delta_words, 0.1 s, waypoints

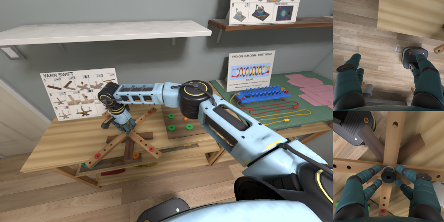R -207 481 334, 0 100 0, -87 0 49, 29, tips 19 -23 131, 19 23 131, -19 23 131, -19 -23 131. L -610 309 105, 0 100 0, 94 0 33, 112, tips 19 66 131, 19 -66 131, -19 -66 131, -19 66 131. Base. Head -19 46. Camera 592, 0 73 69, 100 0 0

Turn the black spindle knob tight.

R right 0 tipaway 0 close 4t500505500i500495500m500495500r500505500 L right 0 tipaway 0 B500500500 E495501
